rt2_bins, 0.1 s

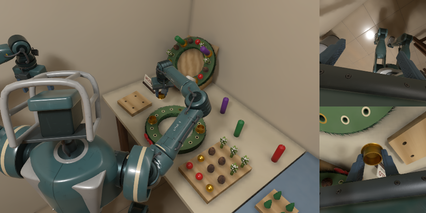R 605 -179 903, 22 10 -97, -43 90 -1, 36. L 302 286 1084, 0 0 -100, 0 -100 0, 110. Base. Camera -351 -334 1716, 72 12 -68, 19 -98 2

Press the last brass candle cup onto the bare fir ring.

0 123 110 128 128 128 128 190 128 128 128 128 128 128 0 128 128 128
